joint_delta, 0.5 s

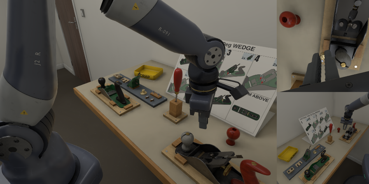R joints 53 30 93 0 48 -139, 332 -363 116, 9 -12 -99, -99 8 -10, 10. Torso joints 524. Base. Camera -90 -360 464, 77 37 -51, 40 -92 -7

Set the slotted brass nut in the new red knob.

R505529464506438686495
